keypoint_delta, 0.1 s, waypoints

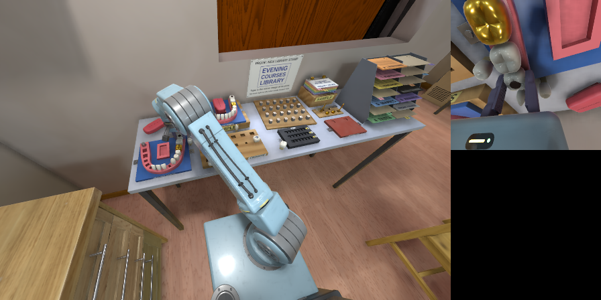R -256 571 552, 1 100 0, -99 1 -12, 31. Base. Head -14 51. Camera 1534, 0 78 63, 100 0 0

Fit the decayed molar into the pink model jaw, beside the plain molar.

R500504500493500499507500501
